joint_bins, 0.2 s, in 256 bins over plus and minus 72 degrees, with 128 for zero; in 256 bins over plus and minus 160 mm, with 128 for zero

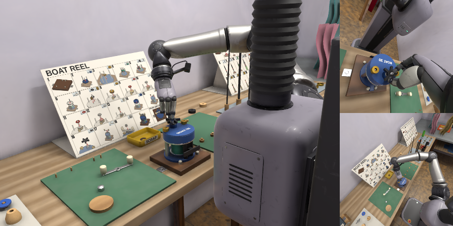R joints 129 43 53 93 -27 -91 -106, 411 -123 124, 0 -1 -100, -80 60 -1, 6, tips 11 26 104, 13 52 105, 5 38 53, -9 37 46. Torso joints 598. Base. Camera -158 409 429, 69 -64 -35, -69 -72 -5

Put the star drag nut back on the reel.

136 137 121 137 128 146 152 0 129 127 128 128 128 128 128 128 128 128 128 128 128 128 128 128
